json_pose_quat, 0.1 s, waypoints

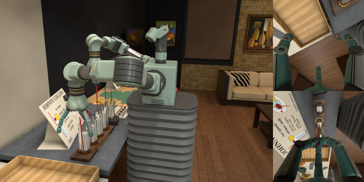R 414 16 374, 0 -1 -100, -85 53 0, 2, tips 0 -8 147, 9 5 146, -7 4 147. L 320 440 271, 0 0 -100, 0 -100 0, 142, tips 0 82 147, 71 -41 147, -71 -41 147. Base. Camera -93 1225 670, 20 -94 -26, -98 -21 1
{"right": {"position": [0.414, 0.016, 0.374], "rotation": [0.004, 0.484, -0.875, 0.003], "gripper": 0.002, "thumb": [0.000, -0.008, 0.147], "index": [0.009, 0.005, 0.146], "middle": [-0.007, 0.004, 0.147]}, "left": {"position": [0.320, 0.440, 0.271], "rotation": [0.001, 1.000, 0.000, -0.001], "gripper": 0.142, "thumb": [0.000, 0.082, 0.147], "index": [0.071, -0.041, 0.147], "middle": [-0.071, -0.041, 0.147]}, "base": [0.000, 0.000, 0.000]}

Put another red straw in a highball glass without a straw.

{"right": {"position": [0.406, 0.042, 0.370], "rotation": [0.003, 0.494, -0.869, 0.003], "gripper": 0.000, "thumb": [0.000, -0.005, 0.144], "index": [0.002, 0.000, 0.142], "middle": [-0.002, 0.001, 0.144]}, "left": {"position": [0.320, 0.440, 0.272]}}
